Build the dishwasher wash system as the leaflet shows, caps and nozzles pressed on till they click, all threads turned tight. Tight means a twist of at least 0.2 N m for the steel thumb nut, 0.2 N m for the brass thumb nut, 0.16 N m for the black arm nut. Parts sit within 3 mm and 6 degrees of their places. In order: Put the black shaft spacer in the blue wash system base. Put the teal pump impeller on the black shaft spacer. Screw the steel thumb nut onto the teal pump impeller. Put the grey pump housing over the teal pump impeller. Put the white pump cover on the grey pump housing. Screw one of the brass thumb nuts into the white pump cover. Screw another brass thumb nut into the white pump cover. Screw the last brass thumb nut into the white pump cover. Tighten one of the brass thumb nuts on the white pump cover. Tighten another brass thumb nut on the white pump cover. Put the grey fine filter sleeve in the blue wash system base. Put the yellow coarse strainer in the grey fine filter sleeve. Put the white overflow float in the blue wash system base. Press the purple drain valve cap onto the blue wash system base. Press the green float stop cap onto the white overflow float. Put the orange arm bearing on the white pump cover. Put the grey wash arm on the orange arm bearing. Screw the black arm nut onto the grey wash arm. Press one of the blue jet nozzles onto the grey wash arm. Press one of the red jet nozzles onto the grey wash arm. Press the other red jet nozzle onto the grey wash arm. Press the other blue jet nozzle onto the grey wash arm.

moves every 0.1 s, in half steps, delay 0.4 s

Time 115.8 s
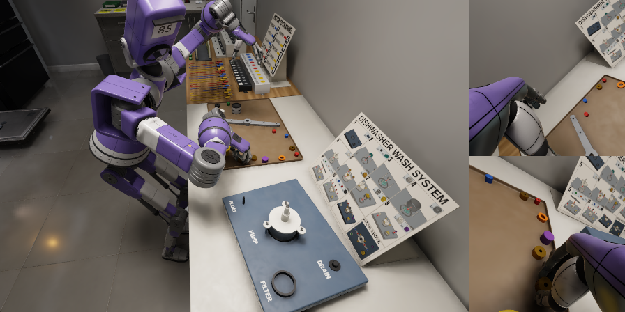C541 R506677445500600500595500469017t516529624i524561625m506561625r490540560e478624377 L513599516500600500401500510096t515512623i521394624m504394625r487393622e462585581

R554458433500506500500r500501499e473460449
R558462417501506499500e463458443
R552464412501508499500
R543464404500508500500r500501499
R534464402500506500500
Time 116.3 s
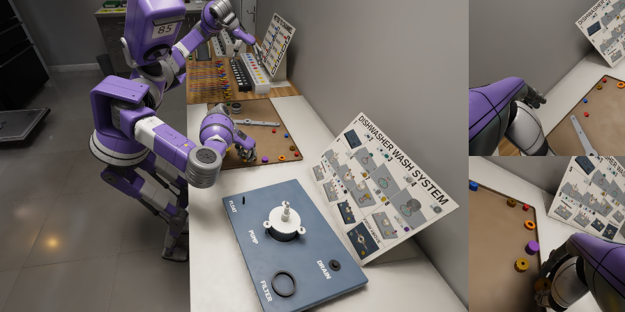C541 R514668435500600499594500467017t516529624i524560625m506561625r490542557e475617370 L513599516500600500401500510096t515512623i521394624m504394625r487393622e462585581

R527464398500508500500
R520462397500508500500e441470452
R513462396499508499500
R506464398499508499500
R500464395500508500500
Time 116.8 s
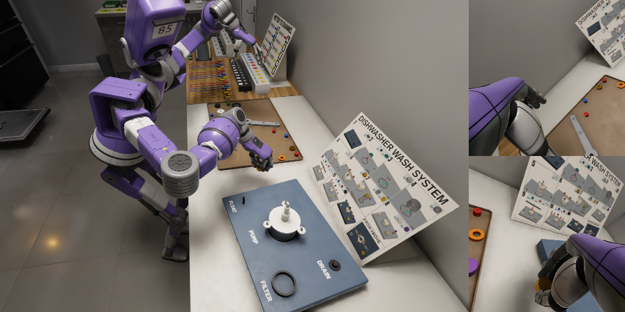C541 R525659410500600500592500460017t516529624i524560625m506561625r490543556e461610355 L513599516500600500401500510096t515512623i521394624m504394625r487393622e462585581

R495464394500508500500
R490462394500510500500
R486464396500510500500
R483468399500510500500
R485474403500508500500e453486487
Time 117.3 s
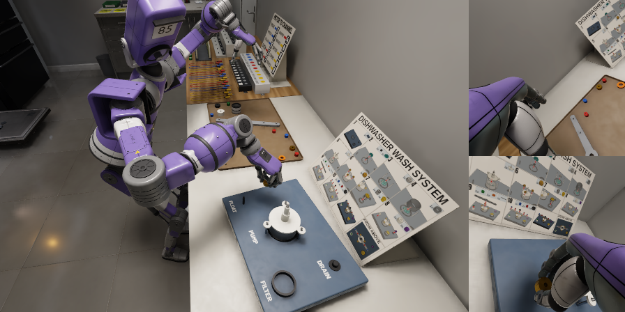C541 R526650384500600500589500454017t516529624i524560625m506561625r490543556e448605347 L513599516500600500401500510096t515512623i521394624m504394625r487393622e462585581

R491492417499508499500
R500510443499506499500
R503512470
R501504490
hold
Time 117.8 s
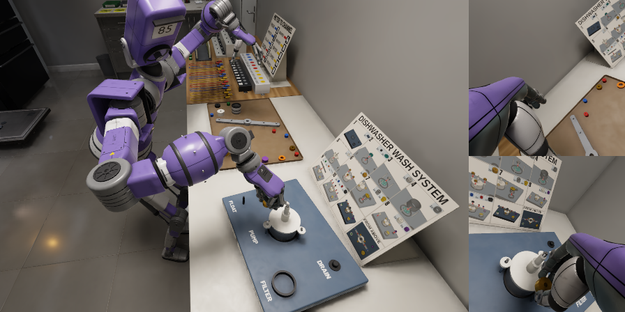C541 R522642356500600500585500447017t516529624i524560625m506561625r490543556e431602341 L512599516500600500401500510096t515512623i521394624m504394625r487393622e462585581

hold
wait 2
R501520501
R504540501
R504542501
R503532500
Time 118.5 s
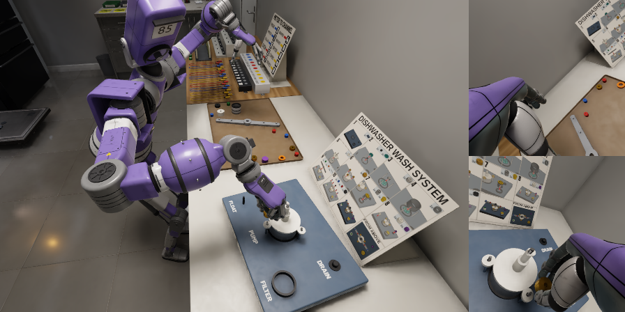C541 R522643352500600500584499446017t516529624i524560625m506561625r490543556e430602341 L513599516500600500401500510096t515512623i521394624m504394625r487393622e462585581

R500520500
R500514500
R500510500
R500510500501500501500
hold
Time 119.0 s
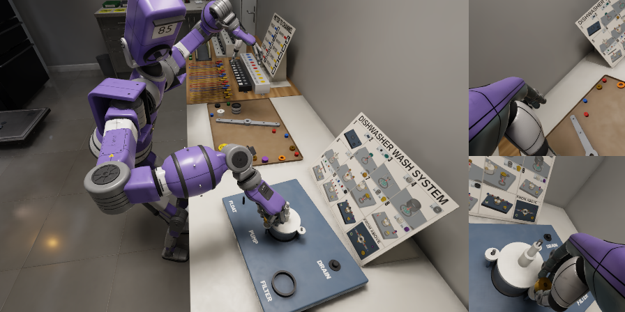C541 R523652352500600500584500446017t516529624i524560625m506561625r490543556e430604341 L513599516500600500401500510096t515512623i521394624m504394625r487393622e462585581

Rm500495498
hold
hold
R500504500
R500508500
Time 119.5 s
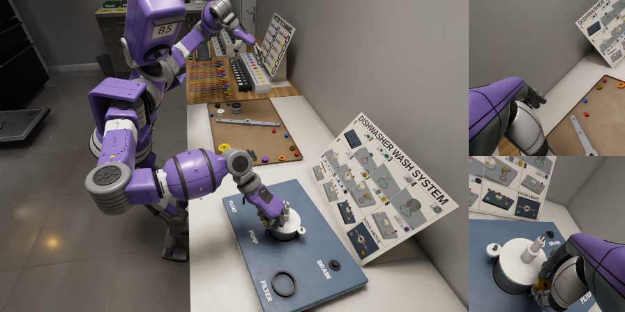C541 R523654352500600500584500446017t515529624i524560625m506561625r490543556e430605341 L513599516500600500401500510096t515512623i521394624m504394625r487393622e462585581

R500508500
hold
hold
R501502499t501507498i499497499m500497499
R505502497t501500500i500500501m500499500
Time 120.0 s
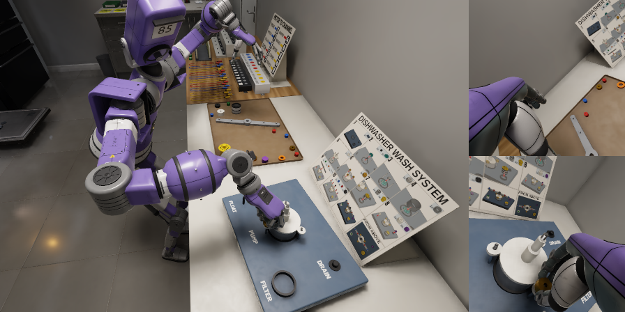C541 R523655352500600500584500446017t515529624i524560625m507561625r490543556e430605341 L513599516500600500401500510096t515512623i521394624m504394625r487393622e462585581

R508506494t500499500i500501500m500501500
R514508494t500499500i500502500m500503500
R518506500i500503499m500504500
R522502506t500502499i500504500m500504500
R526500504t502501499i500509500m500507500r500499504
R527500497t502503499r500499505
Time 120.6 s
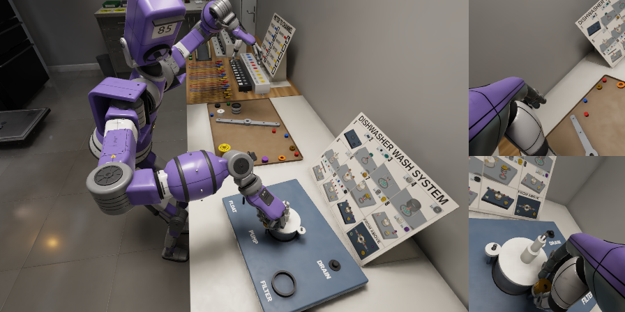C541 R524656351500600500584500446024t515522625i524561625m507562625r490543556e431605341 L512599516500600500401500510096t515512623i521394624m504394625r487393622e462585581

R522500487t502506499r500499505
R517500481t500508499m500502501r500499505
R509500475t498510498i500502500r500499505
R498500472t495509498r500499504
R487500472t493507499
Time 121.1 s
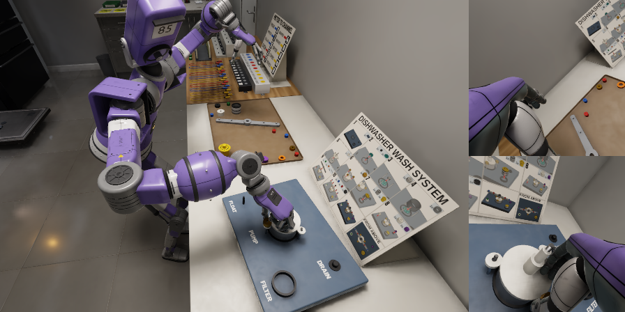C541 R529656352499600500584501446039t516515625i524569625m507570625r490542560e436606342 L513599516500600500401500510096t515512623i521394624m504394625r487393622e462585581

R479500476t489505500i500500501
R474502484t487499500i500499500
R471504496t489492501i500499500
R477504511t493487502
R483504519t497486503
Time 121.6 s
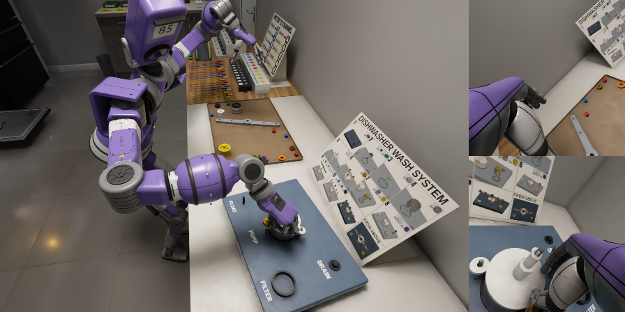C541 R530656346500600500584500445024t521532622i524572625m507571626r490540566e435606342 L513599516500600500401500510096t515512623i521394624m504394625r487393622e462585581

R493500523t501490502
R501500525t503493501
R511500521t505497501
R519500514t505499500e520494505
R522500506t504502500
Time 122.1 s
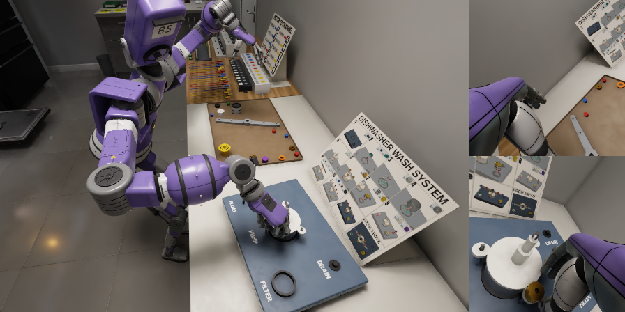C541 R524656348500600500584500446036t508520624i524571625m507571626r490540566e431605341 L513599516500600500401500510096t515512623i521394624m504394625r487393622e462585581

R523500499t504504500
R519502488t502506500
R516502479t501508499
R506500476t498509499
R498500472t496510499
